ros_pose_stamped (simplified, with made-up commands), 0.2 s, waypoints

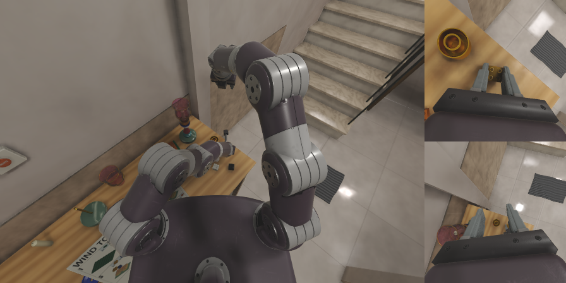R 617 -80 422, 52 -17 -84, -29 -96 1, 48. L 511 -104 33, 50 -12 -86, -24 -97 0, 30. Base. Camera 13 -3 908, 53 -1 -85, -3 -100 0
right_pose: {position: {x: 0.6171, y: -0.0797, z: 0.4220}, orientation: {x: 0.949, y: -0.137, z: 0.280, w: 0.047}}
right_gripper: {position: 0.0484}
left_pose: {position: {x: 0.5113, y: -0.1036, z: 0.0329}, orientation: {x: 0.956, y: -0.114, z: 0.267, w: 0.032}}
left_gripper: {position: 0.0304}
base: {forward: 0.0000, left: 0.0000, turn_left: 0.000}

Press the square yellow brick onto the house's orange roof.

right_pose: {position: {x: 0.6168, y: -0.0797, z: 0.4222}, orientation: {x: 0.949, y: -0.137, z: 0.281, w: 0.048}}
left_pose: {position: {x: 0.5110, y: -0.0882, z: 0.0671}, orientation: {x: 0.956, y: -0.141, z: 0.257, w: 0.031}}
left_gripper: {position: 0.0182}
